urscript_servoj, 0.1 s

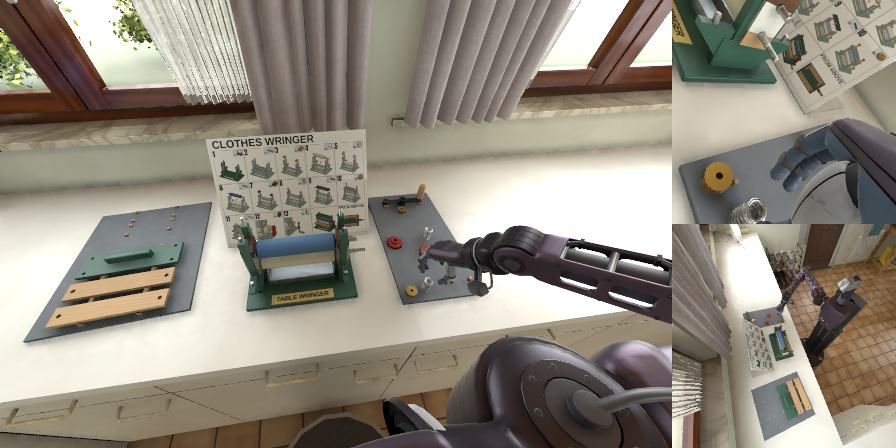R joints 84 117 -109 131 69 -33 10, 286 -382 77, 0 0 -100, 98 18 0, 32, tips 13 17 105, 20 61 105, 5 61 106, -8 34 55, -18 33 50. Torso joints 773. Base. Head -28 46. Camera 120 -41 562, 61 -32 -72, -47 -88 0
servoj([1.4648, 2.0408, -1.9077, 2.2821, 1.2051, -0.5782, 0.1754])
rq_move(153)
set_thumb([0.013, 0.017, 0.105])
set_index([0.020, 0.061, 0.105])
set_middle([0.005, 0.061, 0.106])
set_ring([-0.008, 0.034, 0.055])
set_little([-0.018, 0.033, 0.050])
set_torso([0.773])
set_base([0.000, 0.000, 0.0000])
set_head([-0.4874, 0.8031])

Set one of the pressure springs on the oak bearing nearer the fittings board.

servoj([1.4662, 2.0259, -1.9371, 2.2656, 1.1799, -0.5549, 0.1875])
set_ring([-0.008, 0.034, 0.056])
set_little([-0.017, 0.033, 0.049])
set_base([0.000, 0.000, -0.0002])
